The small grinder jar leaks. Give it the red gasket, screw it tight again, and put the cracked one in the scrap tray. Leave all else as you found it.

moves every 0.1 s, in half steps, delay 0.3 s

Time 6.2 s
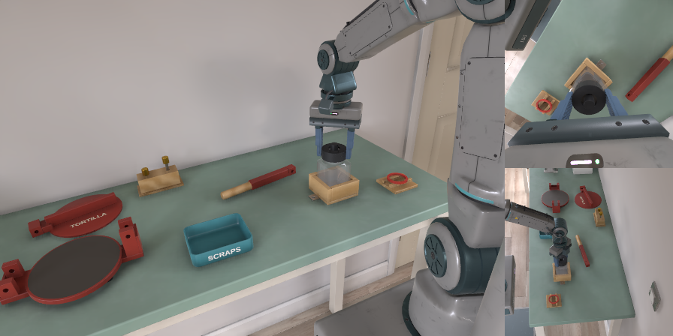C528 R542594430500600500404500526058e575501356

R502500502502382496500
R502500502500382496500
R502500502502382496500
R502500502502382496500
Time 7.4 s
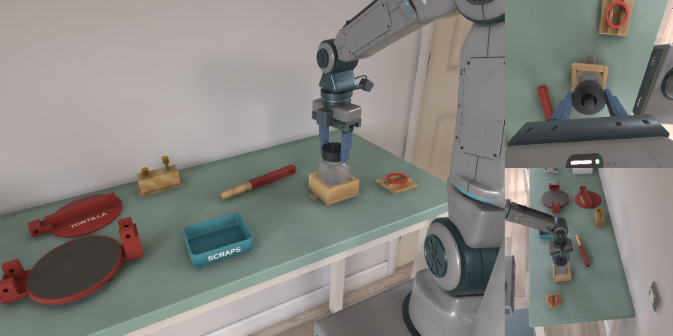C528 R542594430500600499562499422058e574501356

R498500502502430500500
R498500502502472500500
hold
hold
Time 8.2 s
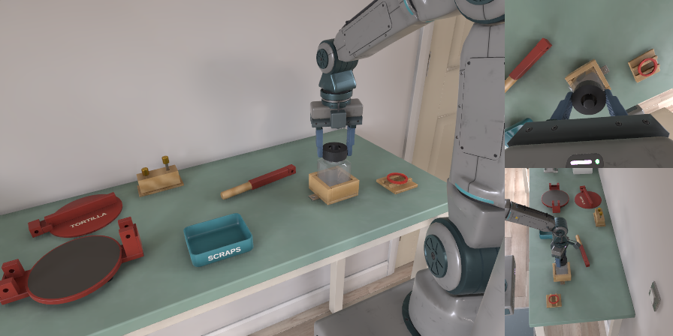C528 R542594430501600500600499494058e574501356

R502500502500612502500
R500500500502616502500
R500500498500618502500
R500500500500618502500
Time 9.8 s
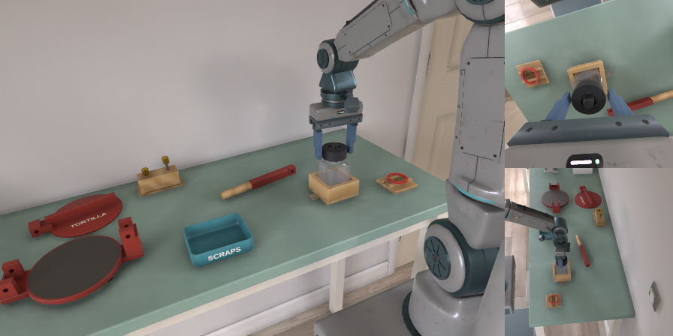C528 R542594430500600500401500487070e574501356

R500500500500618502500
R500500500500610502500
R500500500500574500500
R500500500500532500460
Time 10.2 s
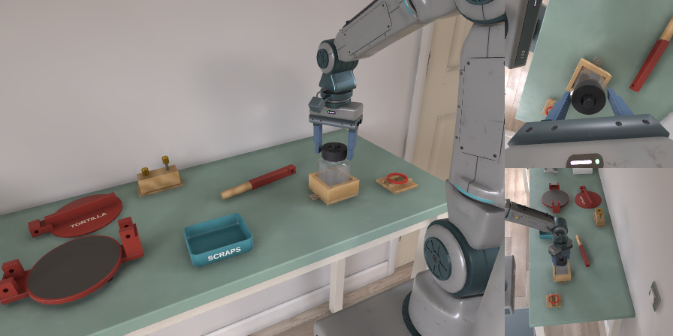C528 R542594430500600500424500565070e574501356

R500500500502506500460
R502500500502488500460
R502498500500450500490
R502498500500410498490
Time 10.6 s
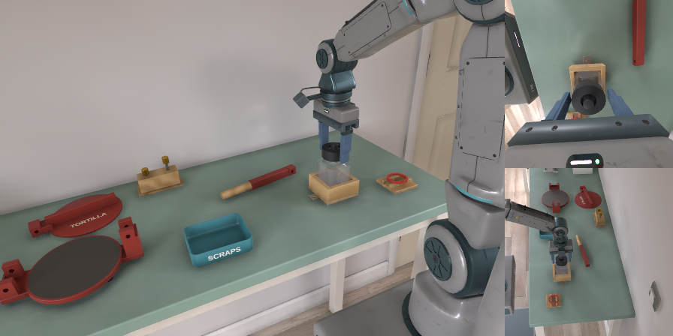C528 R542594430500600500459500591058e574501356

R500498500500388498490
R500498500500382498500
R500498502500382498500
R500498502500382496500
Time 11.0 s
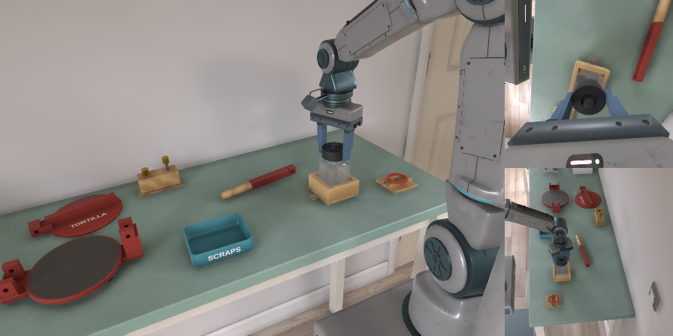C528 R542594430500600500424500565058e574501356

R500498502502382496500
R502498502502382498500
R502500500500382498500
R502500500500382496500
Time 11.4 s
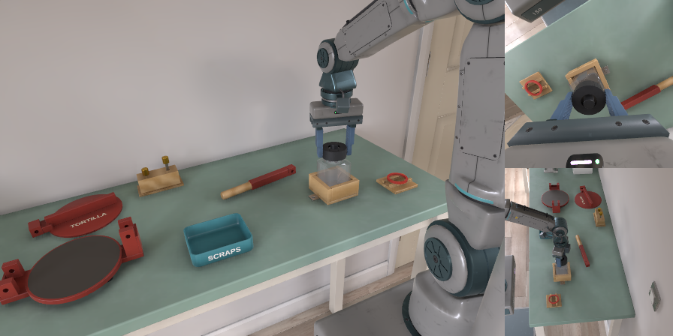C528 R542594430500600499401500487058e574501356

R500498500500382496500
R500498500500382496500
R502500500500382496500
R502500500502382498500
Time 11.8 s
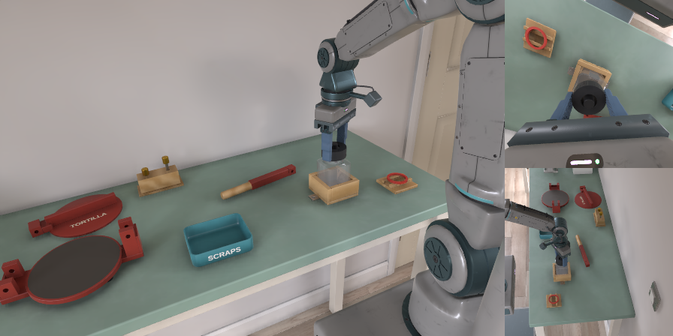C528 R542594430499600500443499418058e574501355

R502500502502384498500
R500500502502384498500
R500500502502382498500
R500500502502382498500
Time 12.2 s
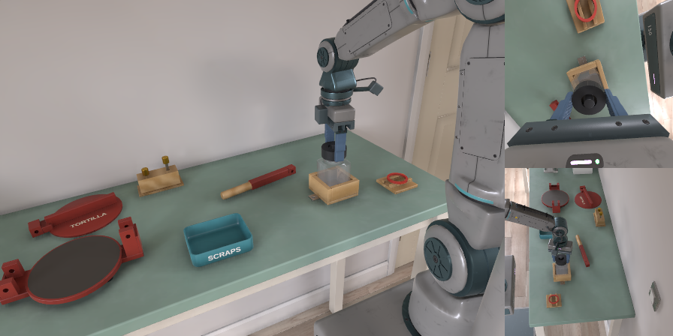C528 R542593430500600499523499403058e574501356

R500500502502382498500
R500500502502390500500
R500500502502428500500
hold
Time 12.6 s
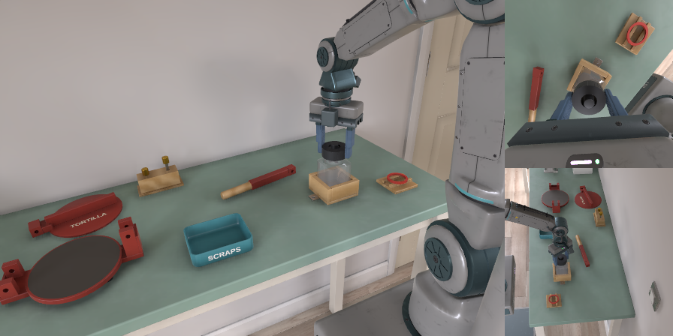C528 R542593430500600499587499452058e574501356

hold
hold
R498500502502502502512
R498500502502512502500
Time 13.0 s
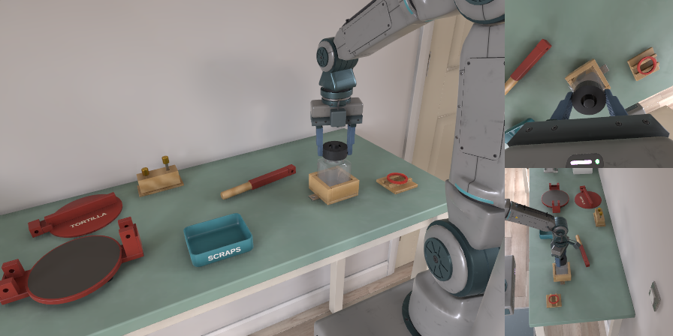C528 R542593430501600499600499492058e574501356

R498500502502550502500
R500500498502590502500
R502500498502612502500
R500500500500616502500
R500500500500618502500
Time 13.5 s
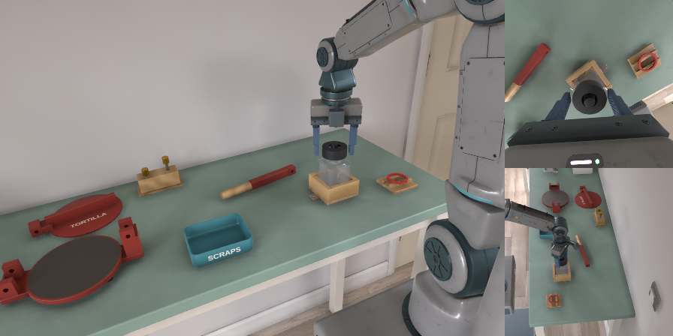C528 R542593430500600500597500477070e574501356

R500500500500618502500
R500500500500618502500
R500500500500616502500
R500500500500616502500
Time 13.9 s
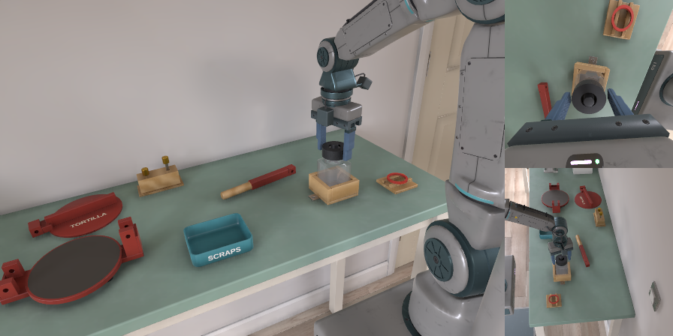C528 R542593430500600500551500414070e574501355

R500500500500618502500
R500500500500618502500
R500500500500618502500
R500500500500618502500
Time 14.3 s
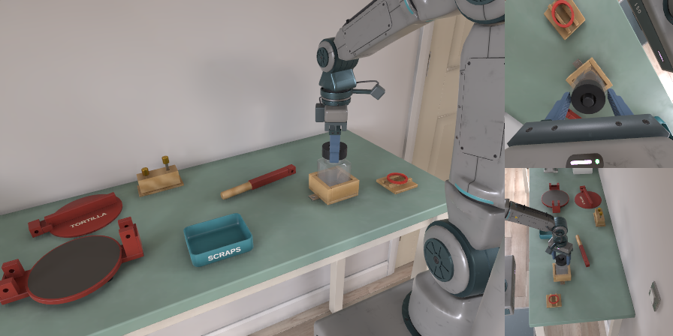C528 R542593430500600500470500405070e574501355

R500500500500618502500
R500500500500616502500
R502500500500616502500
R502500500500618502500
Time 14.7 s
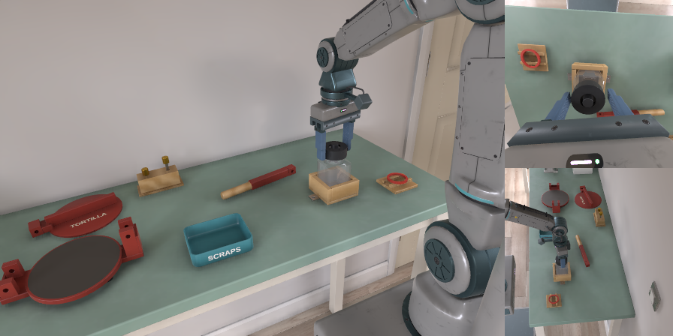C528 R542593430500600500409500459070e574501355

R500500500500610502500
R498500500502572502500
R500500500502532500460
R500500500500506500460
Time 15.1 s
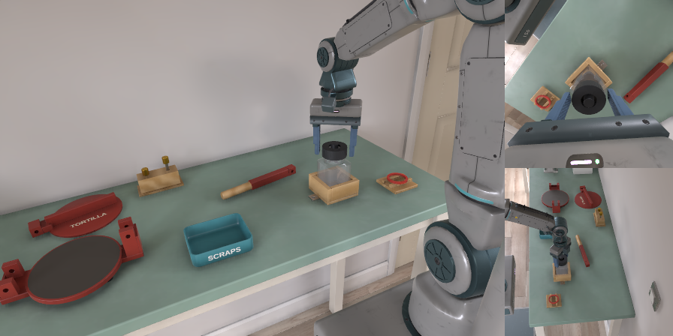C528 R542593430500600500408500540070e574501355

R500500500500490500460
R500500500500450500490
R500498500500408498490
R500498500498386498490
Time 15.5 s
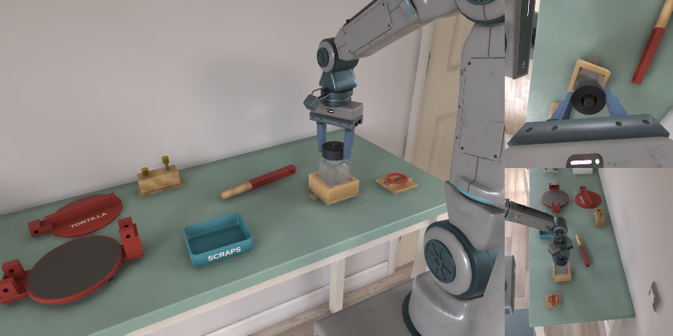C528 R542593430500600500426500568057e574501355

R500498500498384498500
R500500500500384498500
R500500500500382498500
R500500500500382496500
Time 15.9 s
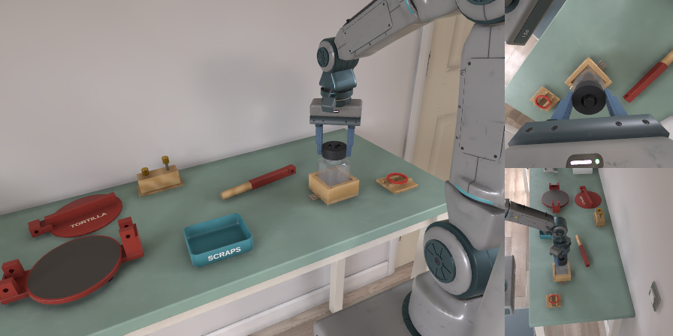C528 R542593430500600500402500520057e574501355

R500500502500382496500
R502500502502382496500
R502500502502382498500
R502500502502382498500
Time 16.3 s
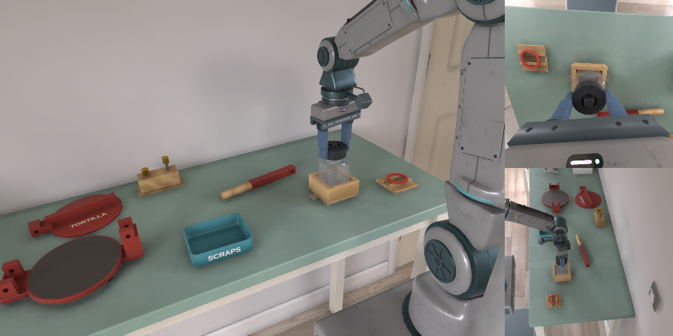C528 R542593430500600499419499441057e574501355

R502500502502382496500
R500500502502382496500
R500500502502382498500
R500500502504382498500
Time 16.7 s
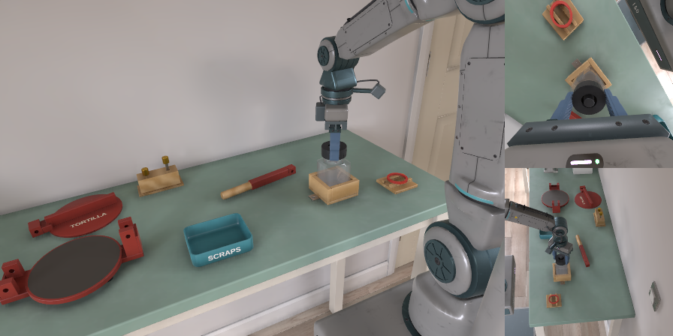C528 R542593430499600499490499401057e574501355

R500500502504384498500
R500500500502384498500
R500498500498390498500
R500492500498428500500
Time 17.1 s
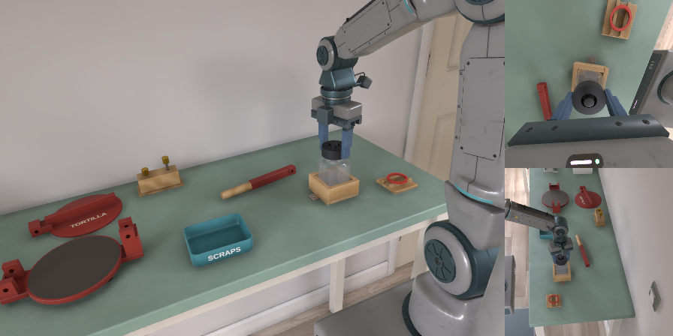C528 R542593430500600499567499426057e574501356

R500484500500472500500
R500476498
R500474498500500500500
R500478500
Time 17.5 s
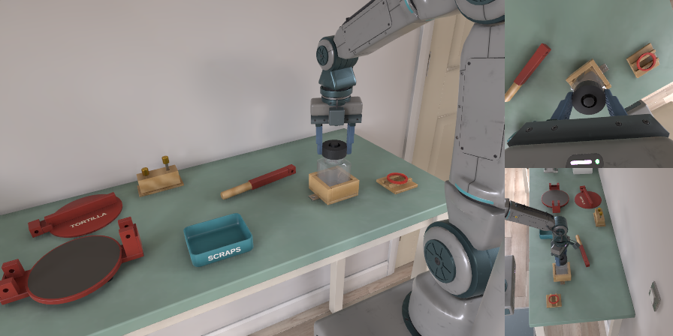C528 R542592430500600500599500488057e574501355

R502486502
hold
R500498500
hold
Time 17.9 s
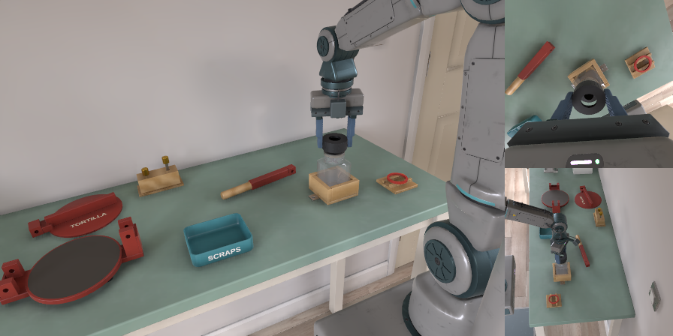C528 R542587430500600500600500490057e575500353

hold
hold
R492480499
R478464500500498500500
R448470498500496500500
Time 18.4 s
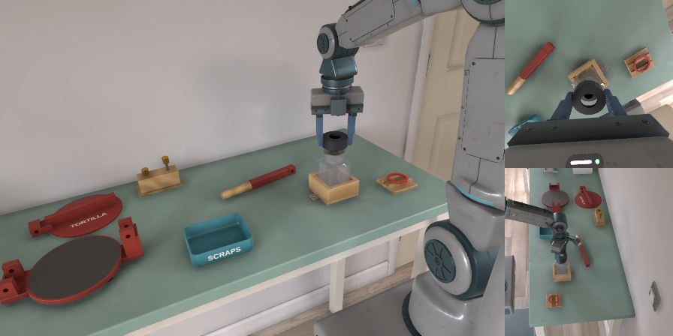C528 R542587430500600500599500490057e575500353

R420494496500494500500
R404522493500494500500
R403546487500494500500
R411564484500494502500
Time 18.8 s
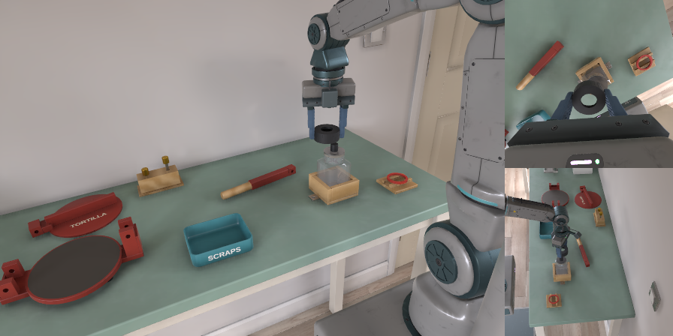C528 R535582430500600500600500492057e574500353

R421578482500494502500
R435588483500494502500
R447596484500494502500
R465594487500494502500
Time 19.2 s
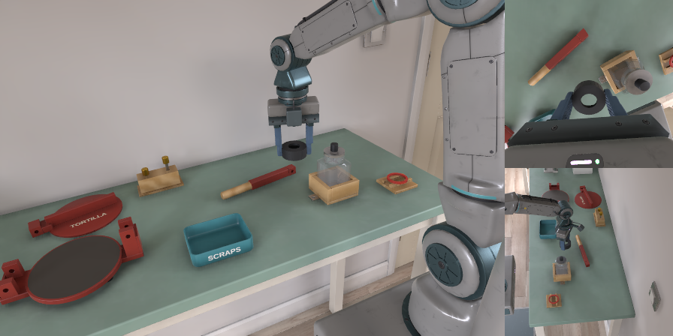C528 R516592427501600500600499496057e569502362

R481586491
R490564497502496500500
R496542500
R500524500
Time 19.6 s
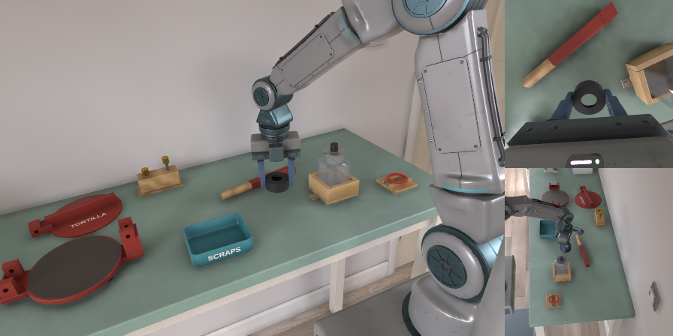C528 R507611424500600499600500500057e562505372

R502514500
R502506500
R500504500500500500519
hold
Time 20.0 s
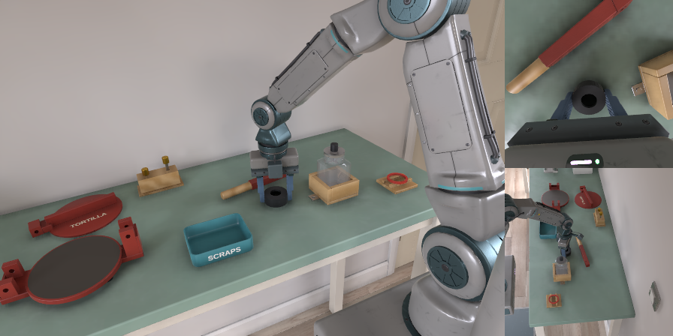C528 R506619424500600500600500501057e559508377

hold
hold
hold
hold
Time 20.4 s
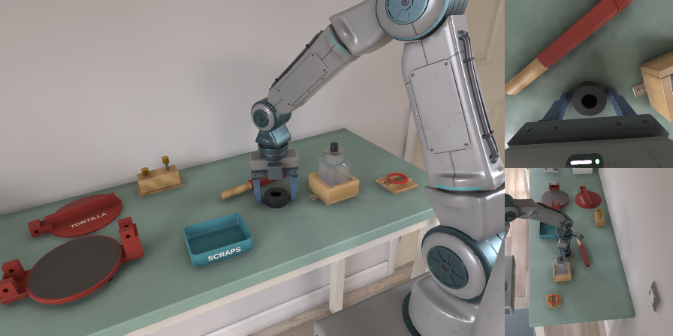C528 R506620424500600500600500501076e559508378

R502476500
R502448500
R508418505510500501500
R515404509520500499500
R533396514526498500500
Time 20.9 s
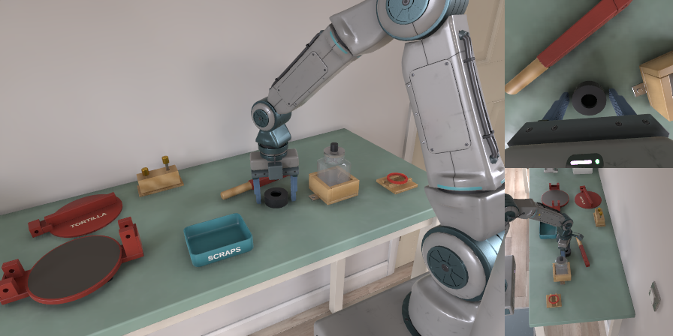C528 R506619424500600500600500501076e560507377

R549400520528498500462
R565408523530498500500
R575414519530498500500
R587424518530498500500
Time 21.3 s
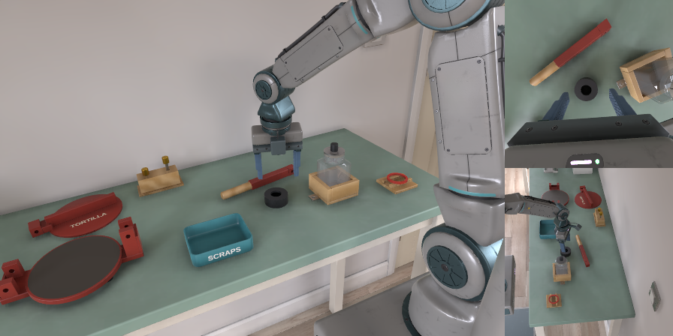C528 R509600425500599512600500502076e566503364

R593436515528498500500
R592460509520498499500
R584482504512500499500
R560506502
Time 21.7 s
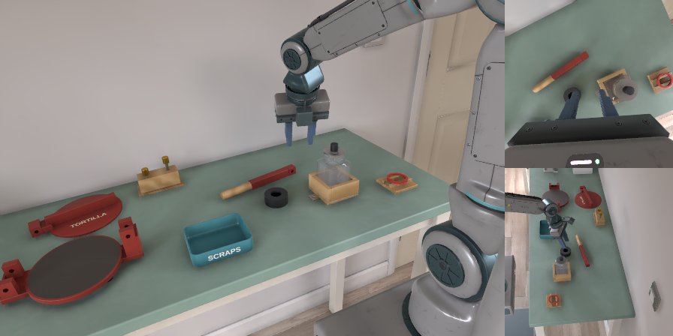C528 R524582430499594533600500504038e576500344

R532520500
R510522499
R504516500
hold
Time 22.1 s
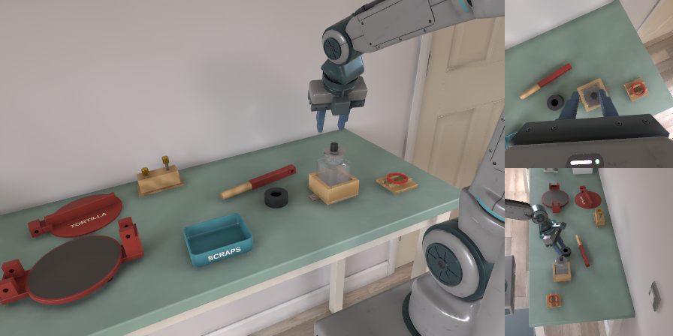C528 R541578431498591542600500504038e581501331

R500504500
hold
hold
hold
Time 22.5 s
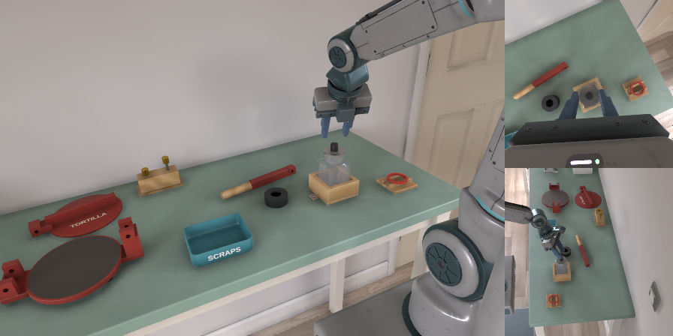C528 R542581431498591542600500504038e581501331

R500516500
R500532500
R500538500
R500530500
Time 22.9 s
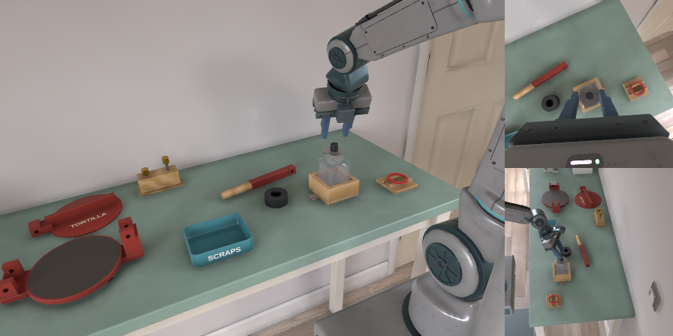C528 R542581431498591542600500504038e581501331

R500522500
R500514500
hold
hold
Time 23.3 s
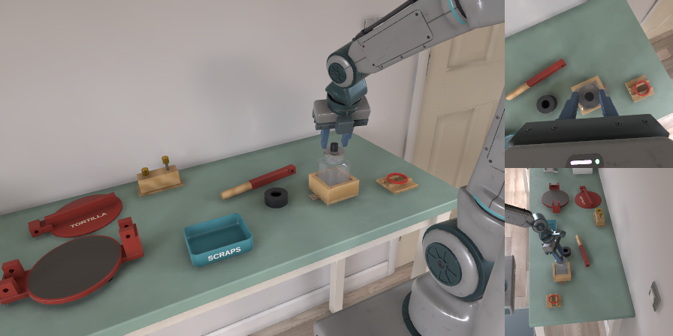C528 R542588431499591542600500504038e580501334

R500500500500500500470
hold
hold
hold
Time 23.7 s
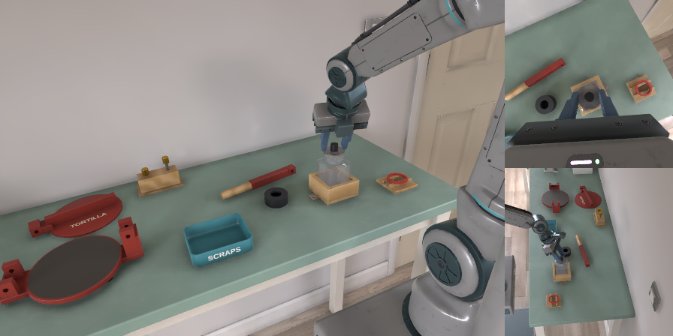C528 R542590431498591542600500504038e580501335

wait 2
R500478500
R500456498500498500500
R492446493500496500500
R479456484500494500500
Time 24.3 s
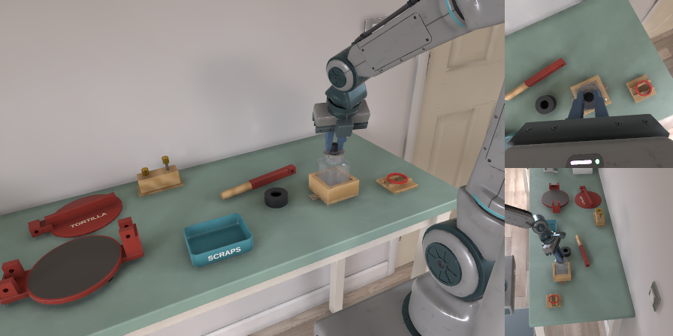C528 R542590431498591542600500504017e580501335

R454478467500490500500
R434504447500484500500
R428536437500480500500
R436562439500478500500
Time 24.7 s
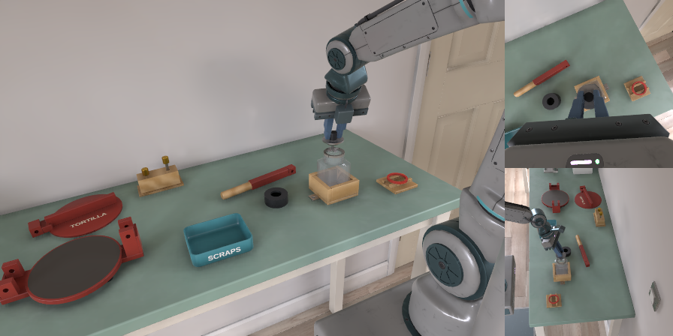C528 R540581430497591542600500506017e582501331

R450582448500478502500
R463594459498480502500
R478594474498482500500
R487584485500484500500
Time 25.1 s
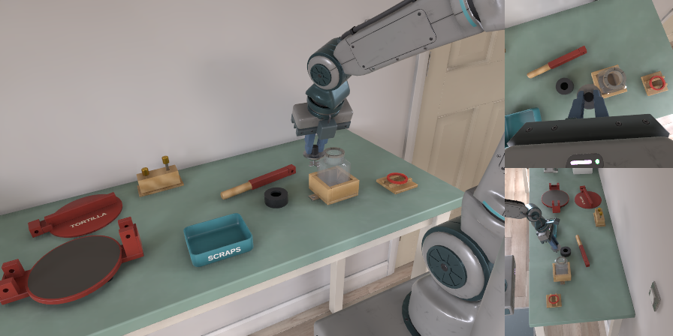C528 R527586418493591542598499519017e583501329

R494564494500488502500
R498542498
R500524500500498500500
R500514500
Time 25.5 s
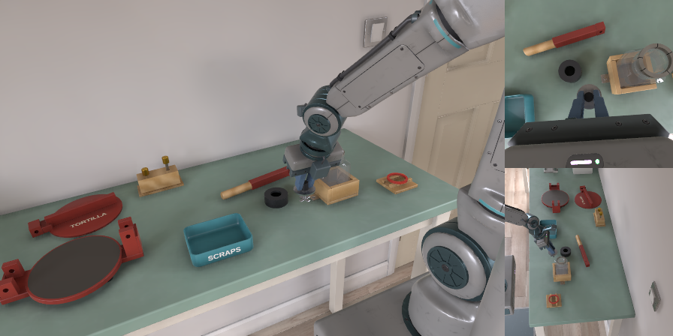C528 R522605412487591540595499532017e579500336

R500506500
R500502500500500500521
hold
hold
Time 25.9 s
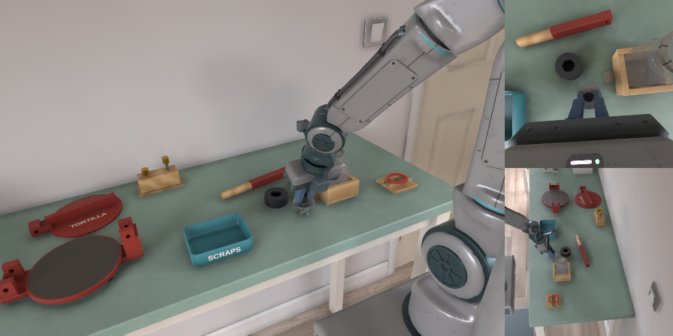C528 R522612412486591540594500534017e576500341

hold
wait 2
R502476500500502500500
R504448504500504500500
R511420517500512500500e522504451
